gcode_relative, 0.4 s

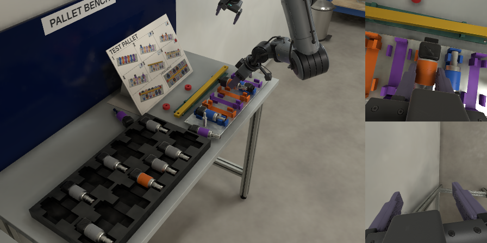R 229 -515 149, 25 -35 -90, -93 19 -33, 94. L 136 11 78, 48 -19 -86, -37 -93 0, 38. Base. Camera 87 1380 948, 15 -77 -63, -98 -20 0

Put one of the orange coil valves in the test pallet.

T2 G91 G1 X-1.8 Y0.7 Z-7.5 A0.0 B0.0 C0.0 S0.0
